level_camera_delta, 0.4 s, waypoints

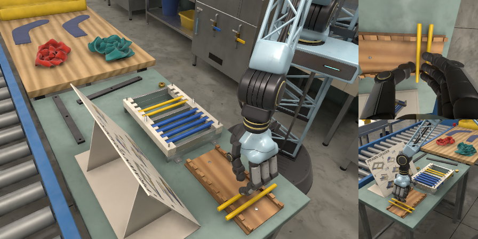R 217 576 457, 7 99 -11, 56 -13 -82, 14, tips 0 -20 176, 30 17 178, 0 18 178, -30 17 178. Base. Camera 1415, 3 63 77, 100 -5 0

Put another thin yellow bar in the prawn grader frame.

R505545496499499499501t500501499i500501500m500500500r500500500 B500500500
